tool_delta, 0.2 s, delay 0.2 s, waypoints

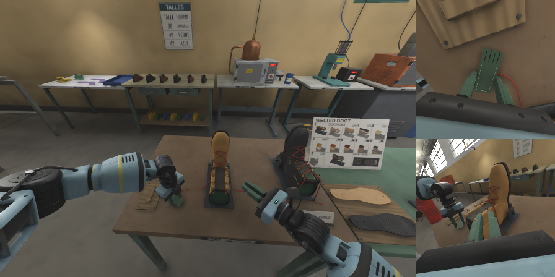R 143 449 305, -66 8 75, 75 1 66, 13. L -149 600 343, 6 100 -3, 56 -1 83, 39. Base. Camera 614, 0 60 80, 100 0 0

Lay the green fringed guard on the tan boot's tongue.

R500500500498500499500 L487507431501502526497 B500501500
